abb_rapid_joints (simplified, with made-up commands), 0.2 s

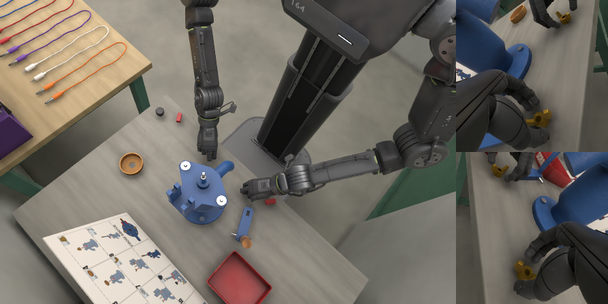R joints 4 34 -63 86 5 -23 24, 306 -100 20, 0 0 -100, 71 70 0, 32, tips 13 17 105, 20 61 105, 5 62 105, -9 34 55, -18 32 50. L joints -8 26 -42 85 24 -26 -13, 309 97 19, 0 0 -100, -70 71 0, 32, tips 12 -17 104, 20 -62 105, 5 -62 105, -8 -34 55, -18 -33 50. Torso joints 898. Base. Camera 616 144 962, -34 -20 -92, -68 73 9
T_ROB_R: MoveAbsJ [3.8,34.5,-62.9,86.4,5.0,-22.6,23.9], v10, fine, tool0;
T_ROB_R: g_MoveTo 32.4;
T_ROB_R: Set_thumb [12.6,16.7,104.7];
T_ROB_R: Set_index [19.6,61.5,105.1];
T_ROB_R: Set_middle [5.2,61.8,105.5];
T_ROB_R: Set_ring [-8.6,34.0,55.3];
T_ROB_R: Set_little [-18.1,32.5,50.2];
T_ROB_L: MoveAbsJ [-7.7,25.6,-41.7,85.5,23.6,-26.2,-12.8], v10, fine, tool0;
T_ROB_L: g_MoveTo 32.1;
T_ROB_L: Set_thumb [12.2,-17.1,104.1];
T_ROB_L: Set_index [19.6,-61.6,105.4];
T_ROB_L: Set_middle [5.5,-62.0,105.0];
T_ROB_L: Set_ring [-8.4,-33.9,55.5];
T_ROB_L: Set_little [-18.2,-32.9,50.1];
Set_torso [898.3];
Set_base [0.0,0.0,0.0];

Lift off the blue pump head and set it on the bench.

T_ROB_R: MoveAbsJ [4.6,35.8,-64.1,88.6,4.7,-23.9,25.6], v50, fine, tool0;
T_ROB_R: g_MoveTo 32.0;
T_ROB_R: Set_thumb [12.7,16.3,104.7];
T_ROB_R: Set_index [19.6,61.6,105.1];
T_ROB_R: Set_middle [5.2,62.1,105.4];
T_ROB_R: Set_ring [-8.7,34.1,55.4];
T_ROB_R: Set_little [-17.8,32.5,50.3];
T_ROB_L: MoveAbsJ [-5.3,28.6,-46.4,87.3,20.2,-26.1,-4.6], v100, fine, tool0;
T_ROB_L: g_MoveTo 31.7;
T_ROB_L: Set_thumb [12.4,-16.8,104.2];
T_ROB_L: Set_index [19.6,-61.7,105.3];
T_ROB_L: Set_little [-18.0,-33.0,50.1];
Set_base [0.0,-0.1,0.0];
